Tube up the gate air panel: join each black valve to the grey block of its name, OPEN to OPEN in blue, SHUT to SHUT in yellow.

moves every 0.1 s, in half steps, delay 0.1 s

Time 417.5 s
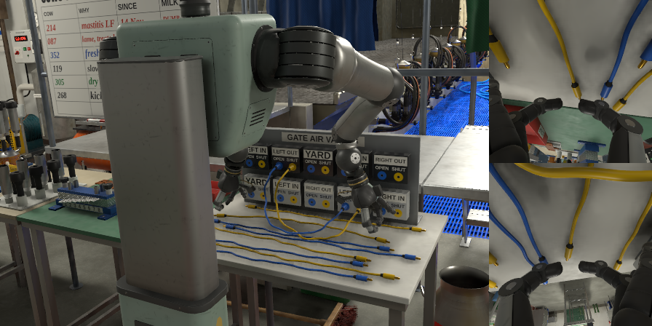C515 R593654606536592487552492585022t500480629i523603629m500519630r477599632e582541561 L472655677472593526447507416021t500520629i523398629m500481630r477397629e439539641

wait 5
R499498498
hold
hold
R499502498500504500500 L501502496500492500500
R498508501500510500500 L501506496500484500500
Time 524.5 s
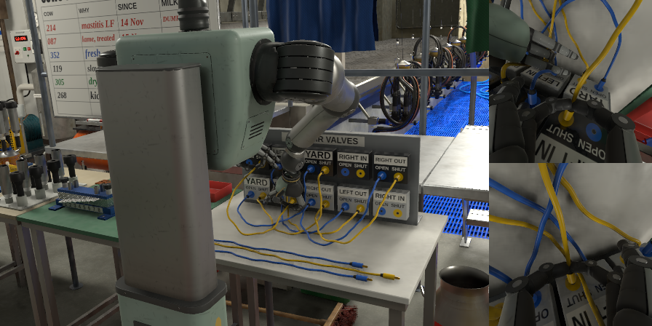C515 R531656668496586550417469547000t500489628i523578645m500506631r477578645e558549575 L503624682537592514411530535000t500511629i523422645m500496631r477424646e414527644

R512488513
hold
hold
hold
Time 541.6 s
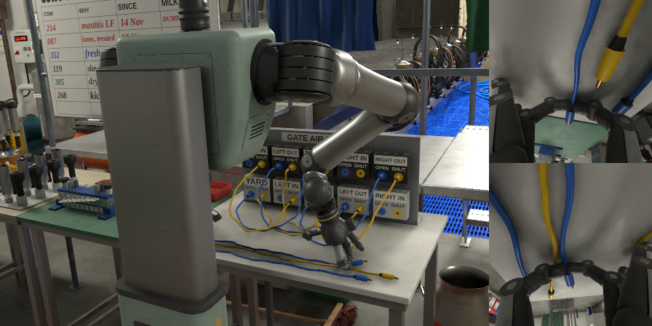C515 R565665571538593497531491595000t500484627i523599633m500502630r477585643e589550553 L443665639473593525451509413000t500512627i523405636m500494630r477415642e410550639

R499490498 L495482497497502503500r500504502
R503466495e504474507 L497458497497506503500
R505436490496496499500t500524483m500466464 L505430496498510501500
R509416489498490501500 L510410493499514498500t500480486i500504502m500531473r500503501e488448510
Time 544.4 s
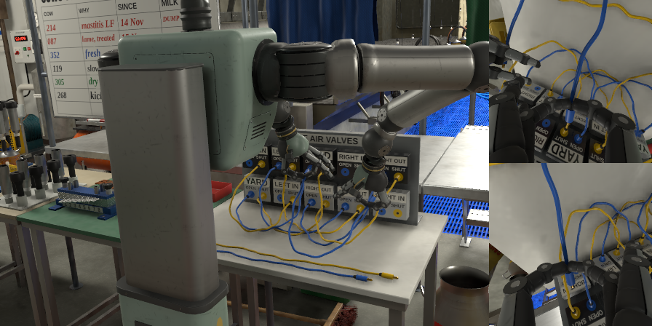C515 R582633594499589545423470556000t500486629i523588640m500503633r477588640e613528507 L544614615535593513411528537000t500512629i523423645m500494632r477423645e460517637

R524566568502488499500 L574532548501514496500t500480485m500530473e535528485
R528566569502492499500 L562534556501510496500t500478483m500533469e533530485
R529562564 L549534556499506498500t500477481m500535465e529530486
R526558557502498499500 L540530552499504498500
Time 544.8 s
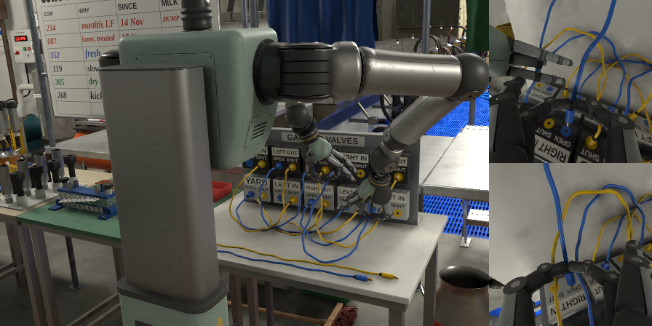C515 R588648609494588546418469548000t500486629i523588640m500503633r477588640e610536522 L561621625538592509416530546000t500511629i523423645m500494632r477423645e467523634

R520544544 L530524543501502497500t500478482m500534467
R514530529 L520516529t500481485i500501500m500530473r500501501
R504514513500500500500 L508506512t500484489i500504501m500526479r500504502
Lt500487491m500522484
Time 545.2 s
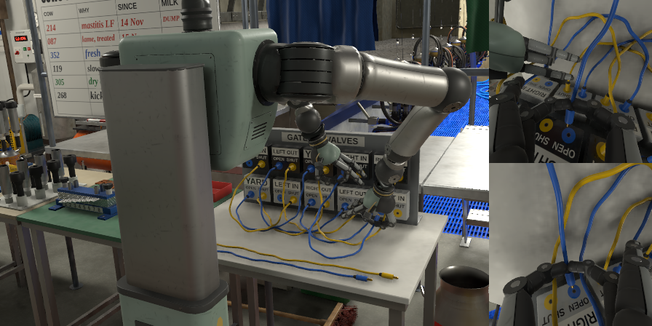C515 R593656618494588547418469548000t500486629i523588640m500503633r477588640e607541529 L567626634539592509417531547000t500511629i523424646m500494632r477423645e471527632

Lt500490494i500501500m500518488r500501500
Li500496499r500497498
L498498501t500489493i500495498m500519487r500495498
hold
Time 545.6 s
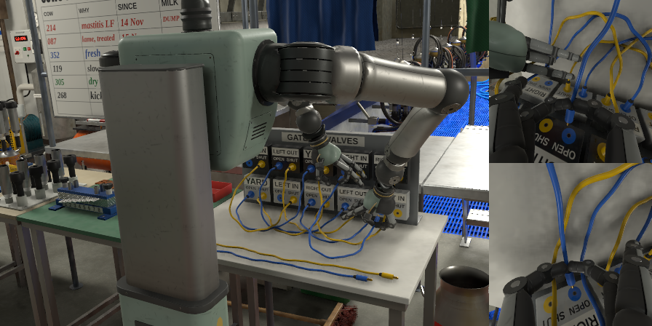C515 R593657618494588547418469548000t500486629i523588640m500503633r477588640e607541529 L567626634539592509417531547000t500512630i523424646m500494632r477424646e471527632

R503498510 L501498508500502500500t500487491m500520485
R510498524499500503500 L505496522
R513498536497500503500 L507496529500502500500
R515498539494500502500 L508496533500502500500
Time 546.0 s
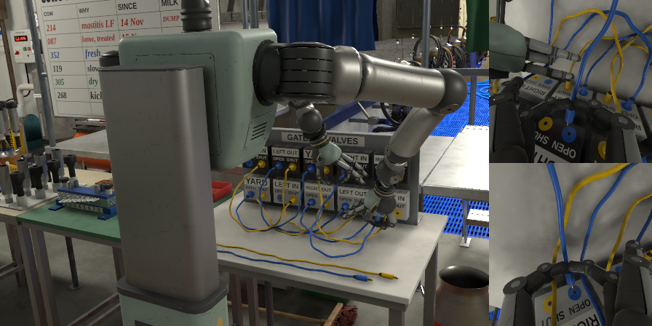C515 R595657621493589546418469548000t500486629i523588640m500503633r477588640e605542533 L569626637539592508418531548000t500512630i523421644m500494632r477421645e472527631

R512496532 L507496527500502500500
R509496522 L506496519i500501501m500521485r500501500
R509496514e488500523 L506498511
R509494514 L506496511
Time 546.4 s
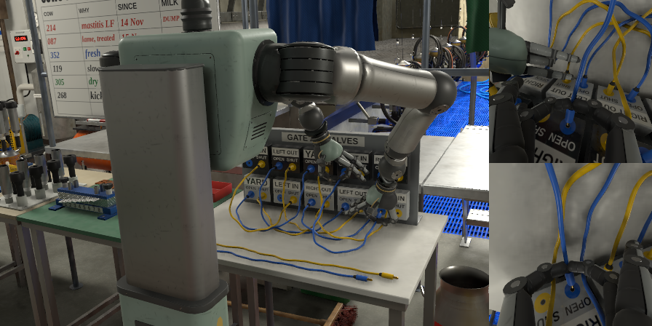C515 R597657627493589544418469548000t500486629i523588640m500503633r477588640e602542537 L571625642539592508418531549000t500512630i523422645m500494632r477422645e474528630

R506492513 L503496510
R503494510499500503500 Lt500486490m500522483
Lt500484488m500525479
Lt500483487m500527477
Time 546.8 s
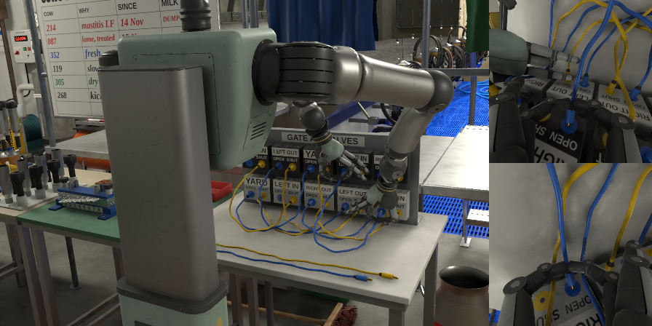C515 R598657628493589545418469548000t500486629i523588640m500503633r477588640e602543538 L571625643539592507418530549000t500512630i523422645m500494632r477422645e474528629

R504494507 Lt500482487i500498499r500499500
R504490507500500500500 L501494508i500497498m500528476r500497499
R505486509506500498500 L499492509t500481486i500496498m500528475r500496498
R503482510509500495500 L499488511i500496498m500529475
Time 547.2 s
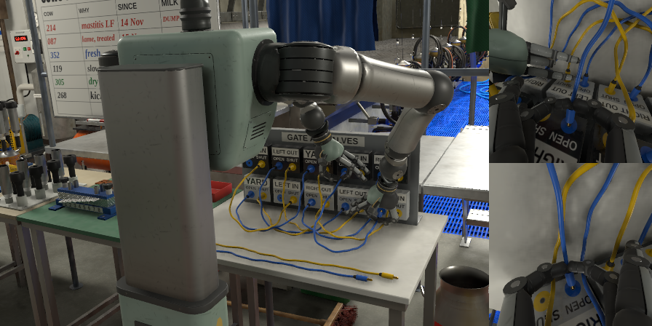C515 R598657628493589546418469548000t500486629i523588640m500503633r477588640e603543537 L571625643539592507418530549000t500512630i523421644m500494632r477420644e474528629

R504480511511500494500 L502486512t500481485m500530474r500497499
R506478513510500497500 L502484514t500480485m500530473
R507478517 L503484516
R509480520 L503488516t500479484m500531471r500501500
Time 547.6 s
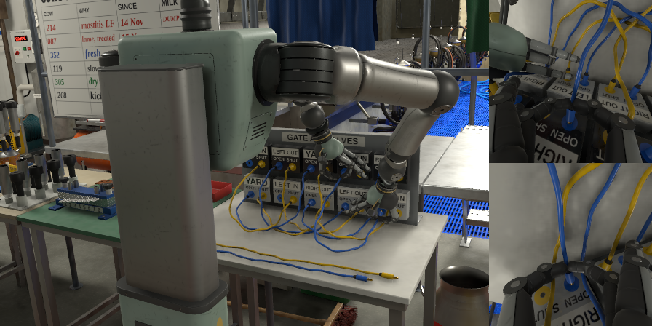C515 R598655628496586550417469546000t500486630i523588640m500503633r477588640e604542535 L571624643538592507418530549000t500512630i523418643m500494632r477416643e474527629

R509480520 L504488518
R509480520 Lt500478483i500501500m500532470
R509482520 Lt500478482m500533469r500501500
hold
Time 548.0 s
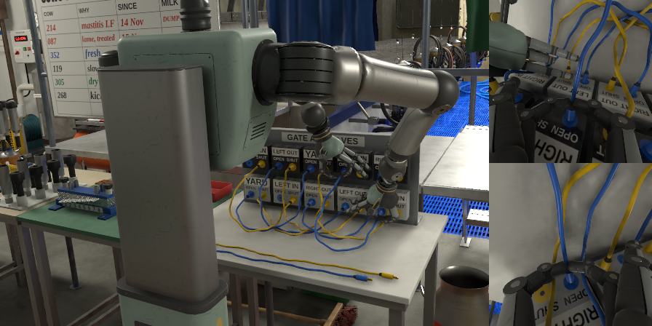C515 R598655628496586550417469546000t500486630i523588640m500503633r477588640e604542535 L571623644538592507418530549000t500512630i523418643m500494632r477418643e475527629

Lt500477481i500501501m500533467r500502501
hold
Li500502501m500534465
Lt500476480r500501501
Li500502501m500535464r500501501
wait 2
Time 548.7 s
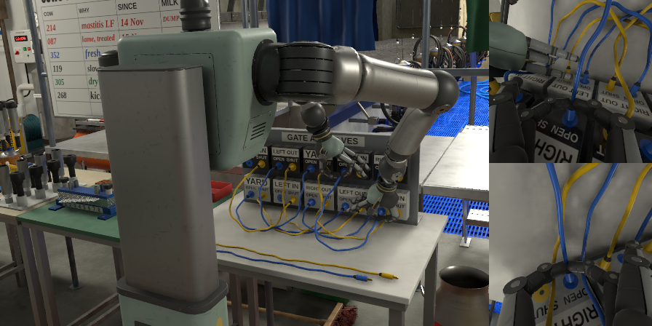C515 R598655628496586550417469546000t500486630i523588640m500503633r477588640e604542535 L572623644538592507418530549000t500511630i523421645m500494632r477421645e475527629

Lt500475479i500501501m500535463r500502501
hold
R507480521
R507476523
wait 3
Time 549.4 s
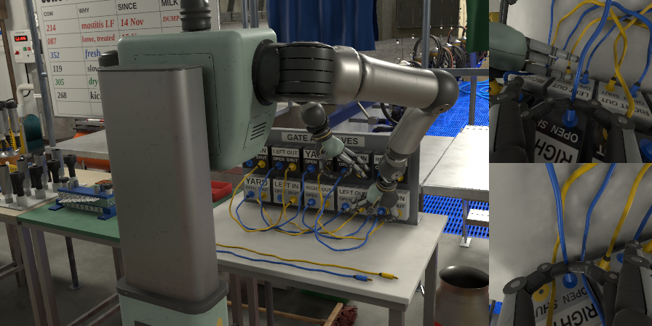C515 R598654629496586550417469546000t500486630i523588640m500503633r477588640e604542535 L572623644538592507418530549000t500511630i523422645m500494632r477422645e475527629

hold
R512476525 L507490521
R516472531 L509488527
R517472534 L511486534
R520474538 L509490535
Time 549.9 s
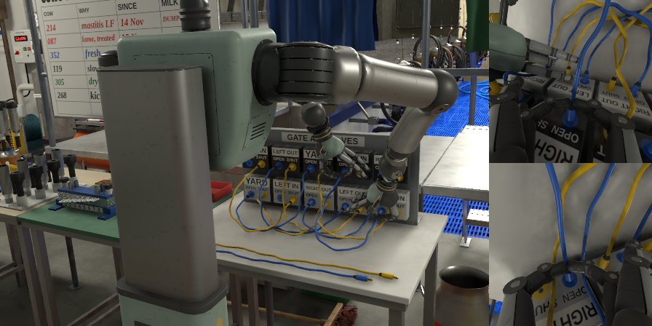C515 R598654629496587550417470546000t500486630i523588640m500503633r477588640e603542536 L572623645538592506418530549000t500511630i523422645m500494632r477422645e476528628

R521474539 L512490536
R520474538 L512490538
R519476534 L512490538
hold
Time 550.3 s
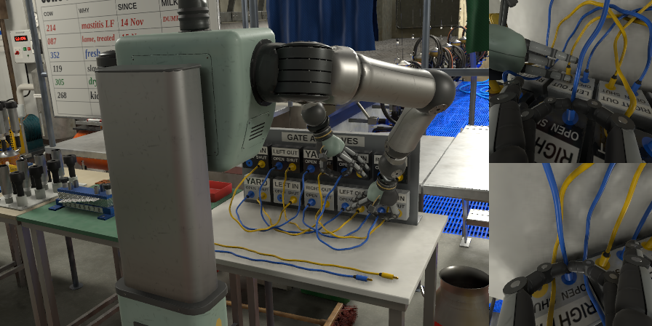C515 R599654630497586550417470546000t500486630i523588640m500503633r477588640e602543537 L572623645538592505418530549000t500511630i523422645m500494632r477422645e477528627

hold
R520476538
R521476539
R524476541
R525478540
hold
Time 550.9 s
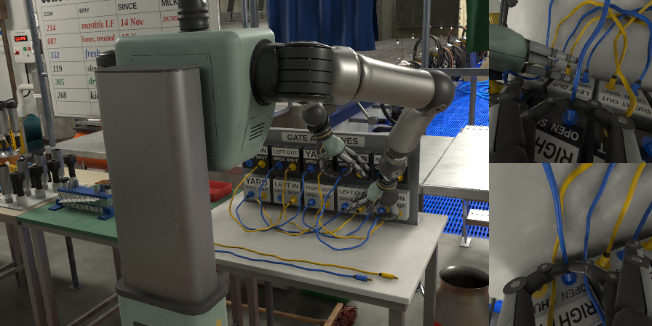C515 R599654630496586550417470546000t500486630i523588640m500503633r477588640e602543537 L572623645538592506418530549000t500511630i523422645m500494632r477422645e477528627

R525476540
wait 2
R515482527 L506492525e499488503
R504488513 L499494511
R496494501 L496496499
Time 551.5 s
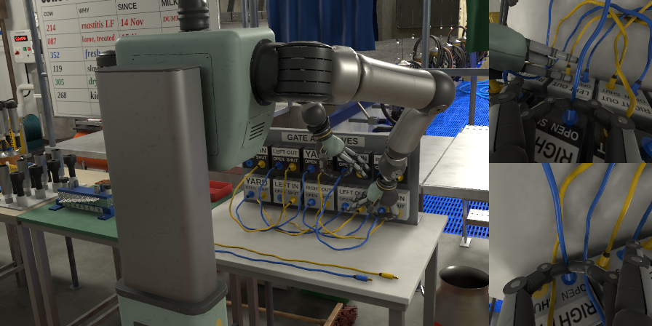C515 R599654630497586551417470546000t500486630i523588640m500503633r477588640e603542536 L572623645538592507418530549000t500511630i523422645m500494632r477422645e476527628

R492496494 L491496492
R492496494 L491496492
hold
Lt500478482i500501500m500533468r500502500
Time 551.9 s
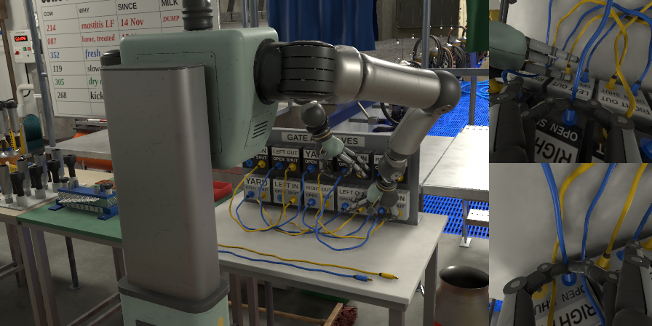C515 R598654630497586552417469546000t500486630i523588640m500503633r477588640e604542534 L572623645539592508418531549000t500511630i523422645m500494632r477422645e474526630

Lt500479484m500532471
Rt500525481m500466462 Lt500479482i500500499m500532469r500501500
Rt500518487i500504497m500475474r500504497 Lt500485488i500493496m500524479r500493497
R491494492t500505496i500508494m500496490r500508494 L493494492t500498495i500486492m500505492r500486493
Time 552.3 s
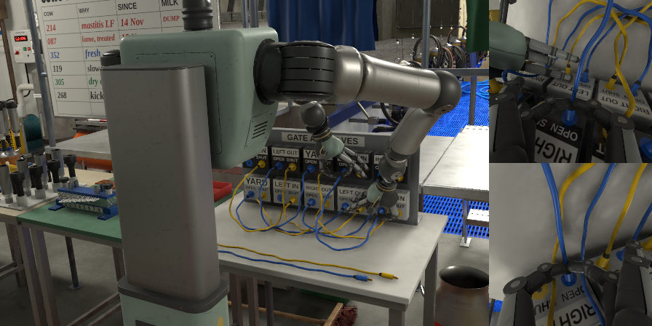C515 R598654630497586552417469546000t500486630i523589640m500503633r477589640e604542534 L572623645539592508418531549000t500511630i523422645m500494632r477423645e474526630

Rt500495499i500514489m500513497r500513490 Lt500508499i500478486m500489497r500481489
R493492490t500493500m500516498r500513490 L491494490t500510500i500483489m500487498r500483489
R492490488t500492500m500517500 L489490491t500510501i500487491m500486500r500487491
R495488491m500509501r500504496 L489490493t500506500m500493501r500491493
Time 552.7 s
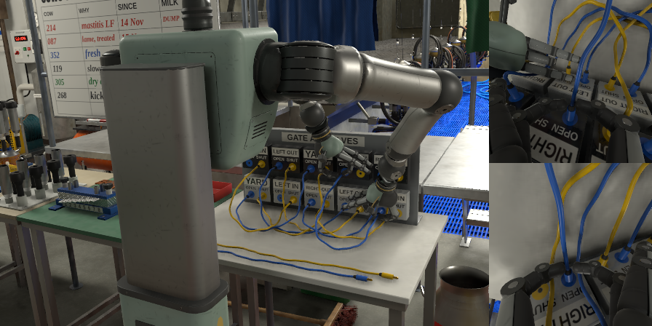C515 R597653628496586551417469546017t500481629i523601631m500516630r477600632e605542533 L571622643539592508418531549018t500519629i523401632m500483630r477403634e473525630

R494486489t500498500m500503501r500503497e503488501 L489488493t500502500i500497497
R495482483m500499500r500503497 L486486490m500501501
R487470464499506498500t500501500m500499500 L475488474500496500500t500499500r500498498
R474462445497510499500m500499500 L463492457501492502500i500496497m500501500
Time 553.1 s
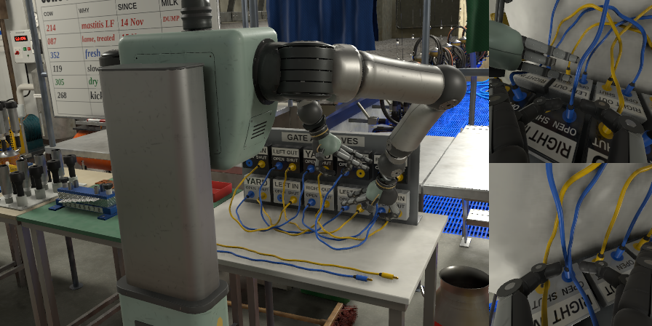C515 R596650623497586551418469547022t500479629i523602629m500519630r477600632e607538529 L568620640539592508417530548022t500521629i523401632m500481631r477400631e470524632

R465454436498514501500e511488475 L456504443501486502500i500496496e484496509
R459452429496520501500r500504496 L450518436501482502500
R456452428496522499500 L450530434499480504500i500499499
R457454432496522499500 L450534436499480504500
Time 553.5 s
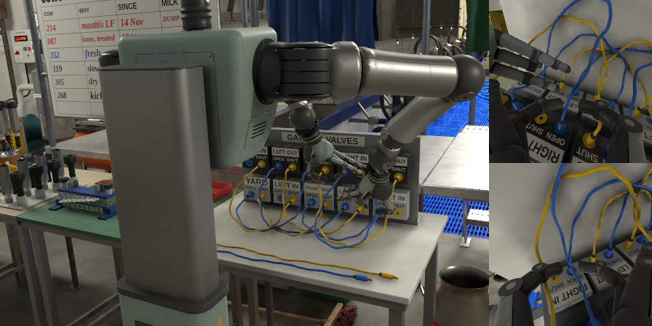C515 R588640609504587549425470559021t500480629i523603629m500519631r477600631e611532517 L558624628535593514412528537021t500520629i523397629m500482630r477399631e466524634

R461458437496520499500 L456532441501482504500e509516495
R460458448496518501500r500504496 L460534446502484506500i500504504
R463460463498514501500r500507494 L468532458503486510500
R470462478502508499500r500511490e503480497 L473534473504488513500i500510511
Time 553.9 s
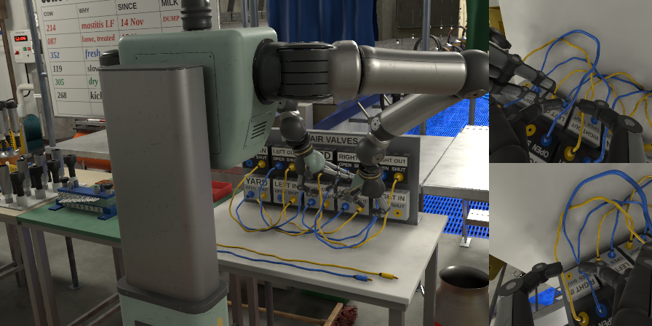C515 R582635596511589544434473571021t500480629i523603629m500519631r477591639e613530511 L551627616538591516409533527021t500520629i523386617m500482630r477399631e464527636

R479466494r500514488e501484497 L482534489i500513513
Rr500516486 Li500514515
R488472508506498500500r500517484 Li500516516
R490474507r500518483 Li500518517
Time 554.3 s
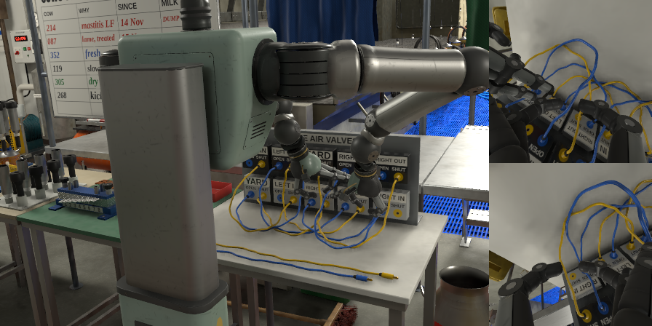C515 R581634594512590542436475572021t500480629i523603629m500519631r477590639e613529512 L549628614540590515410536525021t500520629i523386617m500482630r477399631e462529637

R490472507r500519482 L491530505i500520519
R490464507r500520481e501486491 L491522505i500521520e557494469
R488450510r500520480e501472491 L492508507i500523520e557480469
R488434510r500519480e501456489 L492492507i500525522e557466469
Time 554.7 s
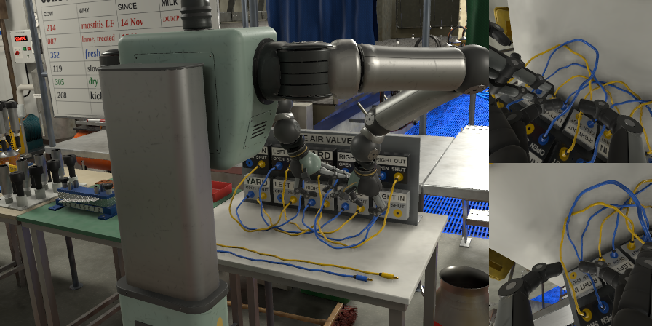C515 R581632594512590542436475573021t500480629i523603629m500519631r477594636e613527513 L549625614541590515410536525021t500520629i523387618m500482630r477399631e461526637

R488422510r500519480e502448487 L491482505i500527523e557458469
R488416508r500518479e504444486 L493478504i500528523e559454469
R488424508r500518479e502448487 L493484504i500530524e561458468
R488430508r500517480e503452489 L491490505i500532525e561462468
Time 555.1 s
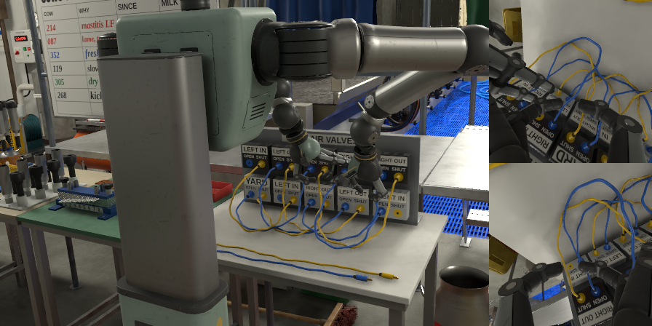C515 R581621594512590542436475573021t500480629i523603629m500519631r477598634e613516512 L549613614541590515410537525021t500520629i523388619m500482630r477399631e461516637

R488436510r500516481e503460489 L494498506i500533525e563468467
R488442510r500516481e502466487 L494506506i500534526e563474467
R488444510r500516481e501464489 L492508507i500535526e564472465
R488450510r500515481e501466491 L492514507i500536526e565476467
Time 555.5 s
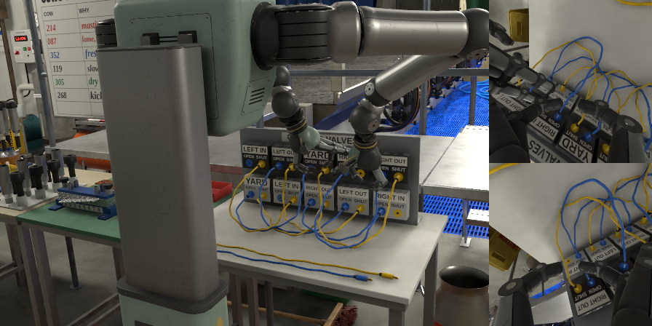C515 R581613594512590541436475573021t500480629i523603629m500519631r477599633e613509513 L550606614542590515411537525021t500520629i523388619m500482630r477399631e460508637

Rr500515481 Li500537527
Rr500515481 Li500538527
Rr500515481 Li500539528
Rr500515481 Li500540528
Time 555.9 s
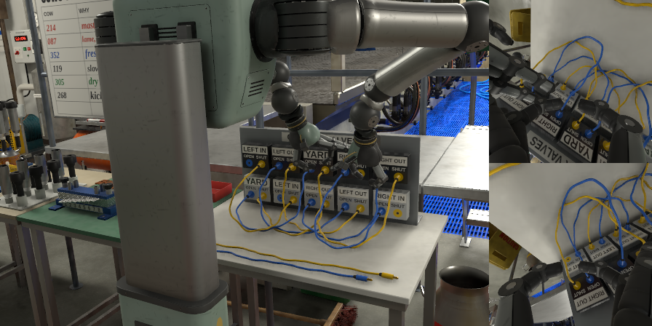C515 R581613594512590541436476573021t500480629i523603629m500519631r477599633e613507513 L550605614542590515411537525021t500520629i523388619m500482630r477399631e461506637

Rr500515481 Li500541529
R487470506511500501500r500515481 L485536505509496529500i500542529
R487474498509506501500r500515481 L468540506510490530500i500543530
R490480488508512499500r500515482 L446548509510484532500i500545530
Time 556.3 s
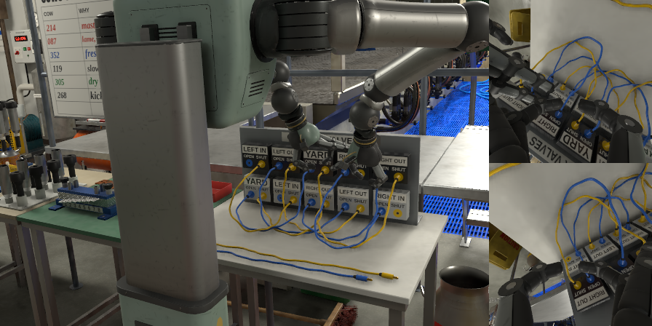C515 R581612593514590541439475575021t500480629i523603629m500519631r477600631e613507513 L546607614539591516409535523021t500520629i523393625m500482630r477399631e460507637

R486490475504518501500r500514483 L436542510510476530500i500544526
R498502467502526499500i500499500r500505493 L414538506507474529500i500522511r500499499
R506506465503532501500i500500499r500503495 L399540505504472526500i500519510r500499499e507510496
R511508463501538502500i500502498r500496504 L387542509503472524500i500522512r500500499e497512499
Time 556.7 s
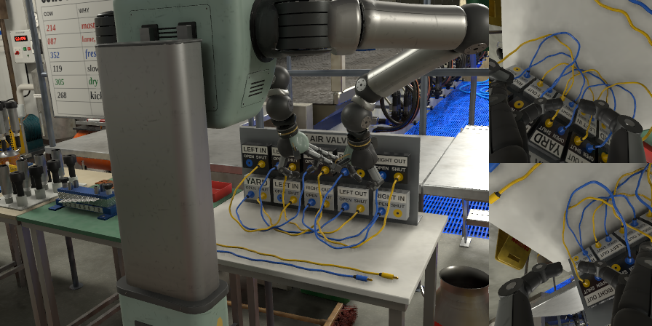C515 R580612586522589539450476583021t500480629i523599632m500518631r477608623e612508514 L530614616521595524402521504021t500520629i523419644m500482630r477397629e461510636

R498516454497538503500r500495505 L400528509505472515500i500490494e490514501
R496518455496536501500r500496504 L404526508502472514500i500477486e483514505
R498518454496536501500 L404526508502470514500i500473483r500497497
R499518456496534499500r500501499 L404526508502470514500r500496496
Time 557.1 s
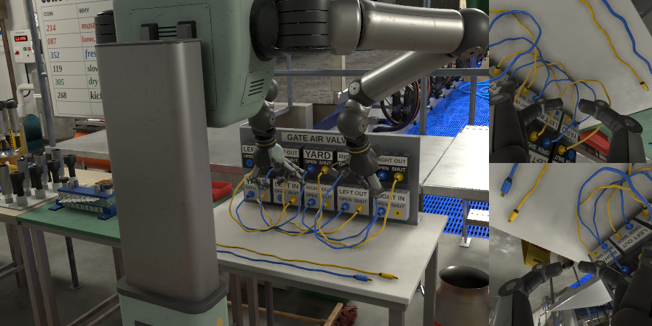C515 R580616576530591530475478594021t500480629i523603629m500518631r477601631e611511518 L509620618506596529402511483021t500520629i523407636m500482630r477401632e457513638

R499518456496532499500r500503498 L405526505502470512500i500491493r500496496
R497518459495534497500 L403528506502468512500r500496496
R497520459493534498500r500501498 L407530504499470511500e470518505
R497522459493534498500 L408532508501470510500i500499499r500496496
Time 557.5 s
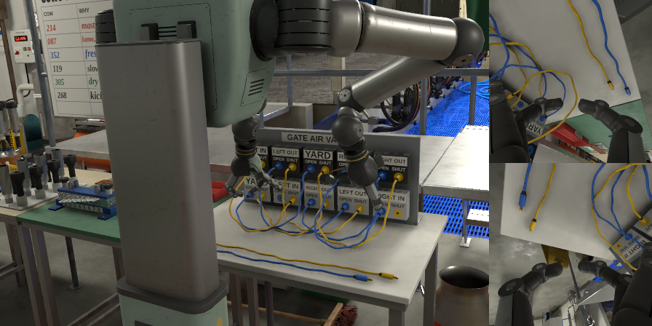C515 R581621567537591518499481598021t500480629i523603629m500518631r477602629e609516524 L488627619491595530408504461021t500520629i523399630m500482630r477400632e450518639

R499526458496536499500 L408536508501468510500i500498498
R500530460496536499500r500501500e485522526 L412540507501468510500
R499534463493534498500r500499501 L422542506501470510500
R500544466493534498500r500500501 L428550506501470510500
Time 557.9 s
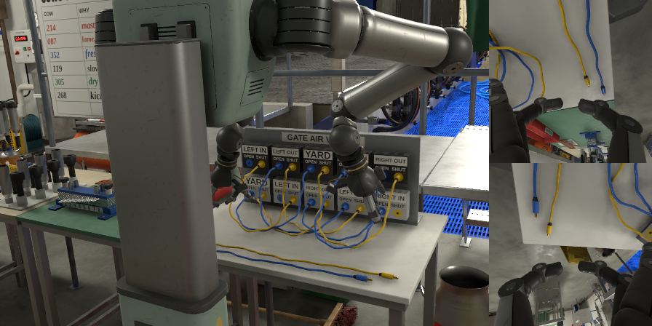C515 R581628558541591504525485596021t500480629i523603629m500518631r477603629e606521529 L469635621478594527420498440021t500520629i523399631m500482630r477400632e442524640

R500558473494534500500 L439562507502470508500
R501568477494530502500 L449572506502472506500
R501572483496522501500 L464576505501480504500
R499568490498514501500e480536510 L478568503501488502500e483552480
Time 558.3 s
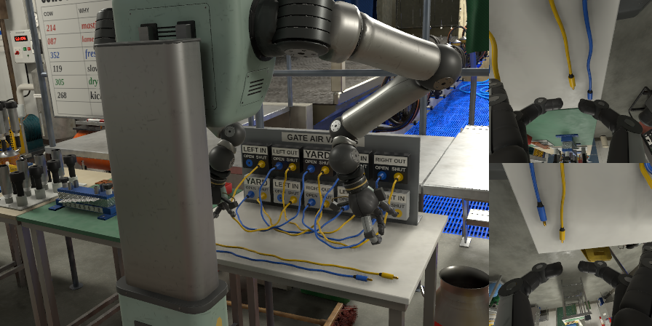C515 R581642553540591491545489589021t500480629i523603629m500518631r477603629e602531531 L458651623468592522434495425021t500520629i523399631m500482630r477400632e437534637

R498554494 L489554499e484546482
R497534499 L496536499e489534485
R499516498 L498516501
hold
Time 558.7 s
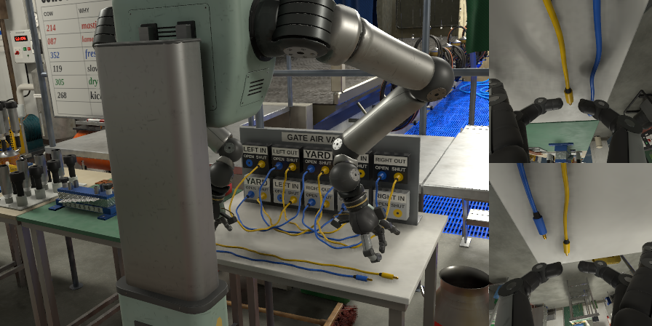C515 R581651552540591490548489587021t500480629i523603629m500518631r477602629e600535532 L457660623467592521435495424021t500520629i523399631m500482630r477400632e435542634

L499498498
hold
hold
hold
R496516501500504500500e494518495 L503500497506500494500
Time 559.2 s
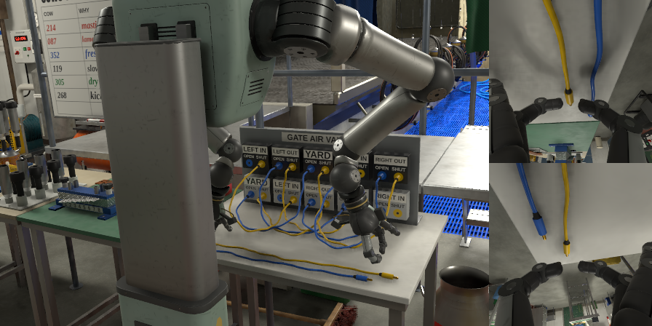C515 R582651552540591490547489587021t500480629i523603629m500518631r477602629e600535532 L457659623468592522435495424021t500520629i523399631m500482630r477400632e435542634

R495534504499508503500e488534489 L509502495512502490500e488512495
R494544502497510505500 L511506494511504488500e483516493
R496546501499510504500 L511510496511504488500e482518491
R496544501499506503500e484532495 L505520496508502493500e481526487
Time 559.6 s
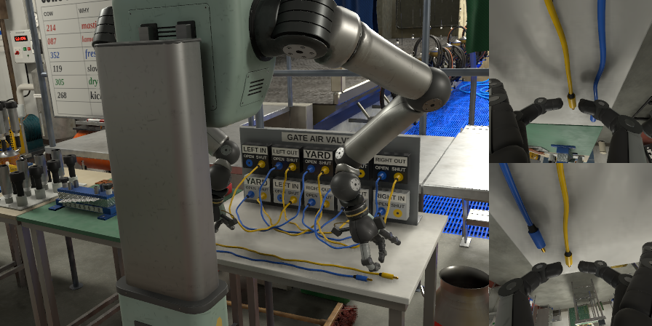C515 R581660553536592486554491584021t500480629i523603629m500518631r477602629e597541531 L460661622476592530433506426021t500520629i523399631m500482630r477400632e431545633

R498536501e487532485 L501524497e482528485
R497520499e492520488 L497516499
Re499506496
L500504500
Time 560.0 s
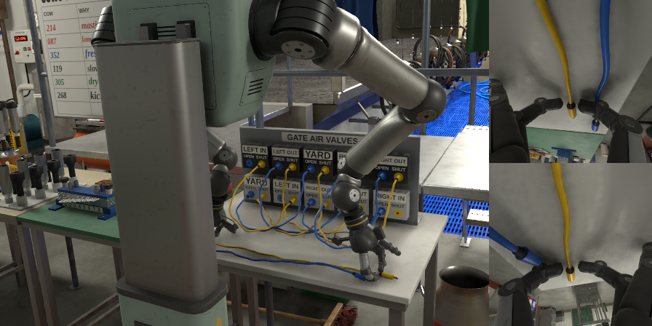C515 R581665553536592485554492584020t500480628i523603629m500518631r477602629e595546529 L460664622476592531433508426020t500520629i523399631m500482630r477400632e429548631

Rt500499501
R500500500t500500501m500498500 L500502500501500497500t500498500i500498498m500501500r500497497
R503502497t500504501m500495500 Lt500495500m500505500
R505502496 L501504497
